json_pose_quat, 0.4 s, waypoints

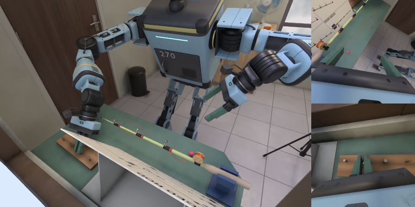R 720 -104 41, 69 11 -71, 17 -99 1, 7. L 404 281 187, 26 -62 -74, -93 -37 -1, 110. Base. Camera 874 390 562, -64 -46 -61, -55 84 -5
{"right": {"position": [0.720, -0.104, 0.041], "rotation": [0.026, -0.922, -0.081, -0.377], "gripper": 0.007}, "left": {"position": [0.404, 0.281, 0.187], "rotation": [0.196, 0.773, -0.525, 0.299], "gripper": 0.110}, "base": [0.000, 0.000, 0.000]}

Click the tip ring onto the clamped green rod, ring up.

{"right": {"position": [0.703, -0.118, 0.078], "rotation": [0.054, -0.938, -0.025, -0.343], "gripper": 0.000}, "left": {"position": [0.449, 0.280, 0.109], "rotation": [0.162, 0.806, -0.502, 0.267], "gripper": 0.051}}
